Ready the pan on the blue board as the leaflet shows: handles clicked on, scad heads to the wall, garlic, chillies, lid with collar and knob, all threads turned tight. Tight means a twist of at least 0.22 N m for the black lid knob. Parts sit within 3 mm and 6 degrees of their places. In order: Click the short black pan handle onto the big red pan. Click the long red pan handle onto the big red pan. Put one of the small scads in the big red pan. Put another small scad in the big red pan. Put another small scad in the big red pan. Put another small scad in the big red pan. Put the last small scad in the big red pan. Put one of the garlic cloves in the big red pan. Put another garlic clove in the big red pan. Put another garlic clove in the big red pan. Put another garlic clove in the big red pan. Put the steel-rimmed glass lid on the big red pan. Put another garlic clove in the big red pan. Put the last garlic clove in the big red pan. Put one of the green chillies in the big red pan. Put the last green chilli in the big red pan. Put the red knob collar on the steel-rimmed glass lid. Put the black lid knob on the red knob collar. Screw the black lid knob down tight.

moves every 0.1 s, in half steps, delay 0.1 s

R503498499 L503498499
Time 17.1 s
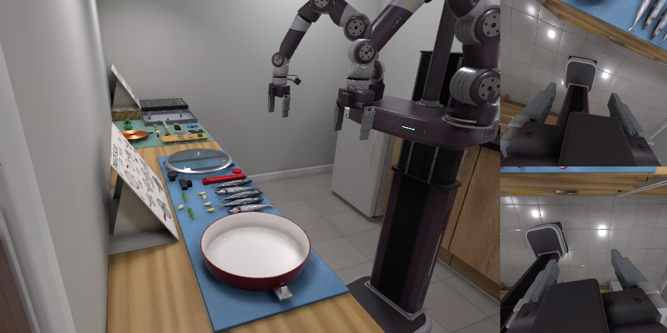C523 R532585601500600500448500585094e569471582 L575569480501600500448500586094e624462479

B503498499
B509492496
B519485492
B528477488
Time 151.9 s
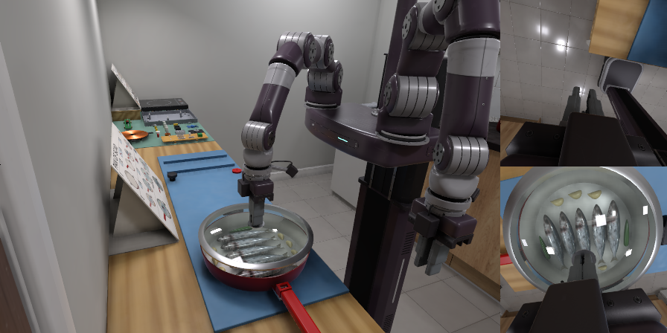C523 R505615426502600501464500593005e529510471 L585603372500600501464499593015e591482402

R498522506
R501518504
R503510503
R501502503
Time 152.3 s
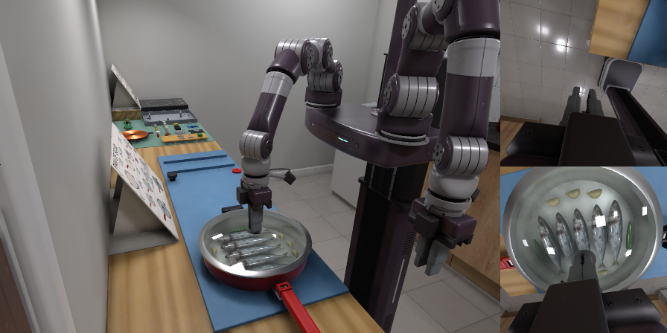C523 R505620427502600501464500593005e528514471 L585603372500600501464499593015e591482402

R501504503500500500513
hold
hold
hold
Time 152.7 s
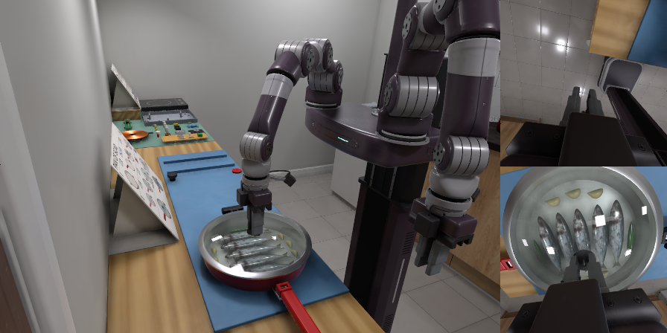C523 R505621427502600501464500593018e528515470 L585603372500600501464499593015e591482402

hold
hold
R503486503
R502474507
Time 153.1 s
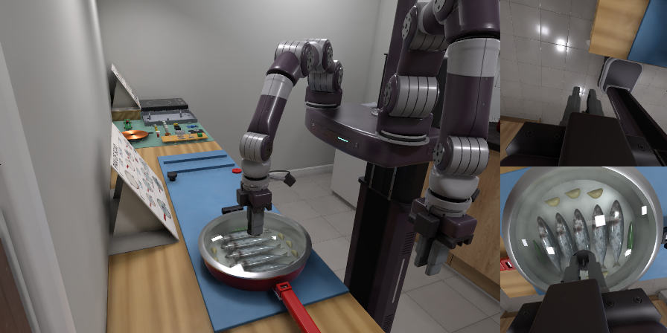C523 R505621427502600501464500593018e528515470 L585603372500600501464499593015e591482402

R499468523
R495470547
R491482585
R488492620500500500500
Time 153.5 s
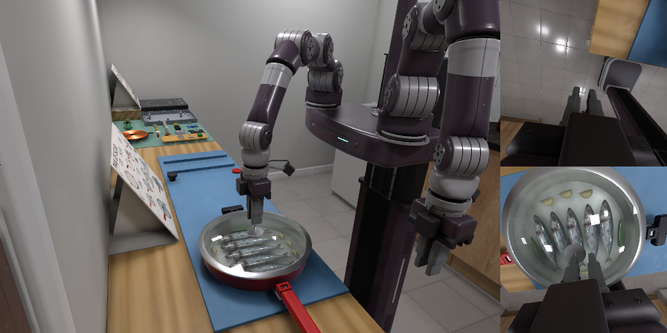C523 R504615433502600501464500593018e528508473 L585603372500600501464499593015e591482402

R485498642
R484498646500500500532
R485500649
R486504647
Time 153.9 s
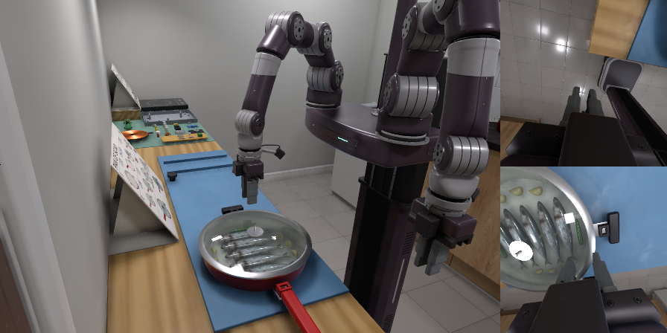C523 R501615462502600500464501593047e522497486 L585603372500600501464499593015e591482402

R486514645
R483522648
R483528648
R483530648501500503500
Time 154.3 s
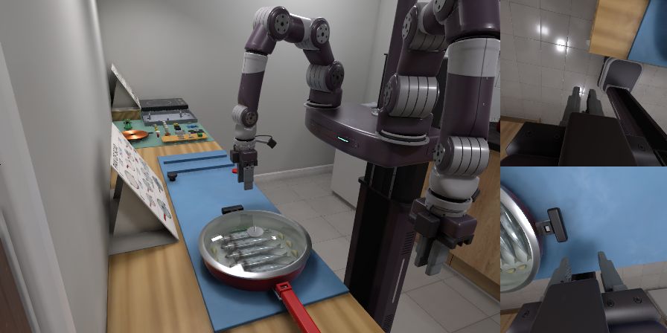C523 R497618491502600500464501593050e514494501 L585603372500600501464499593015e591483401

R485532649
R485532649
R485530649
R485530649
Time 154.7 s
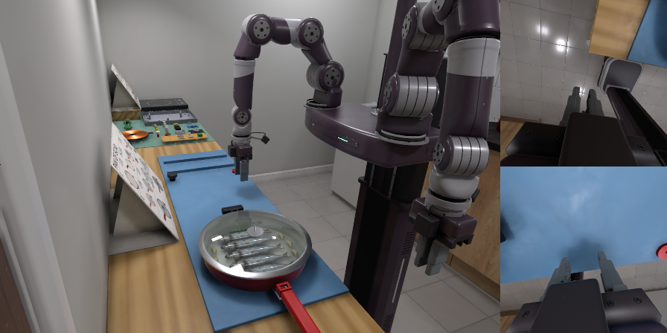C523 R494625521501600500464501593050e505497521 L585603372500600501464499593015e591483401

R485532651
R481530647
R478528644
R479526634
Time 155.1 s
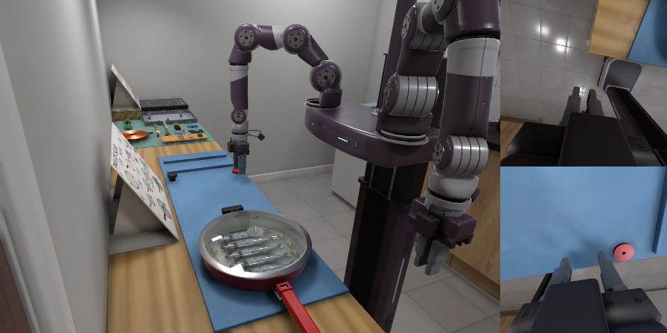C523 R491632551501600500464501593050e498504547 L585603372500600501464499593015e591483401

R483518598
R487510559
R492504525
R498500508
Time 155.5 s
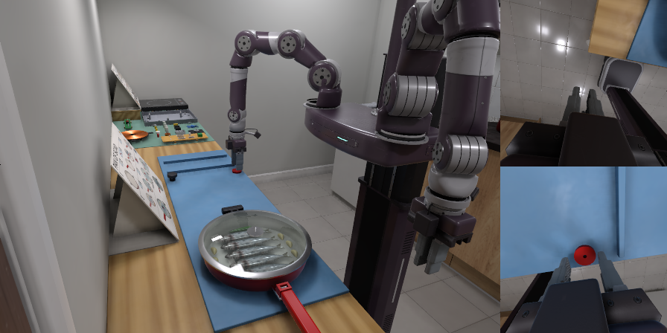C523 R488636568501600499464501593050e498509564 L585603373500600501464499593015e591483401

R499498502
R501498503499500502500
hold
R502500501
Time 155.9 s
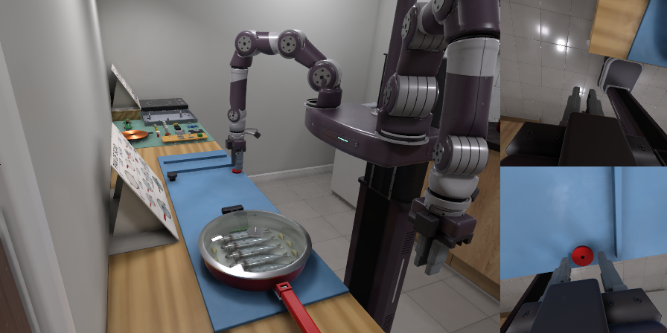C523 R488636568501600500464501593050e499509564 L585603372500600501464499593015e591483401

hold
hold
R503506499
R501514498
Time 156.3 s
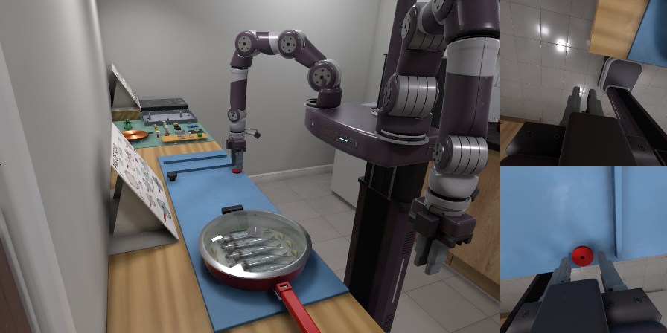C523 R488636568500600500464501593050e499509564 L585603372500600501464499593015e591483401

R501520498
R500520500
R502516501
R502506501502500501485
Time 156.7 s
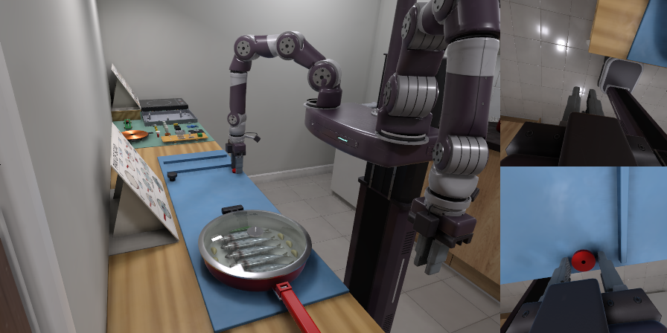C523 R488640568501600499464501593050e498513565 L585603372500600501464499593015e591483401

hold
R502500501500500500500
hold
R501498496
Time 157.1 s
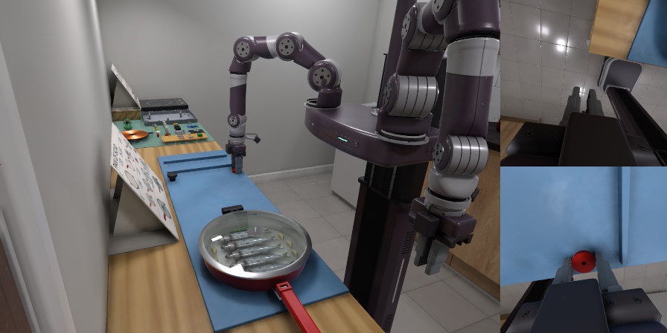C523 R488641568501600500464500593041e497514565 L585603372500600501464499593015e591483401

R504490480500500500492
R506480456
R511470415
R514462380
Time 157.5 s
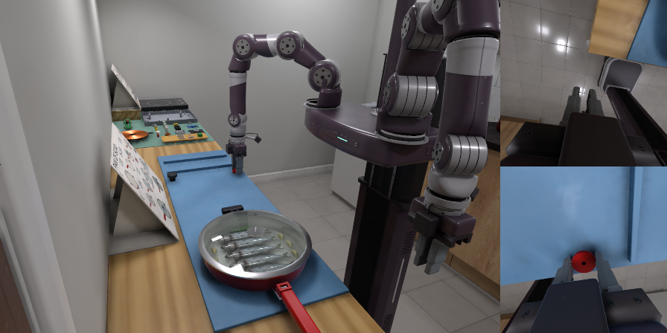C523 R489638562500600500464500593041e497512561 L585603373500600501464499593015e591483401

R516458360e500460376 Le499500502
R514458355e510460371
R512458354e524460369 Le500500500
R515458358e544462378
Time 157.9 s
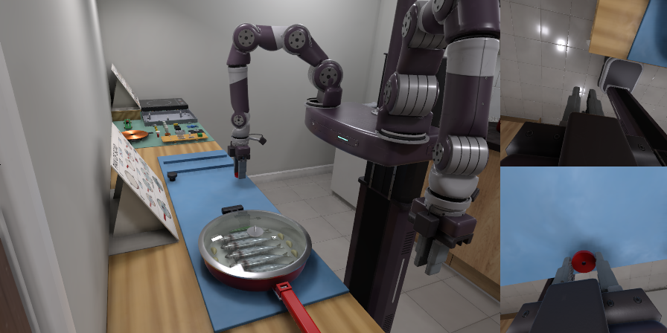C523 R493630533500600501464499593041e496504536 L585603372500600501464499593015e591483402

R514456355
R514456355
R510454352
R510456352
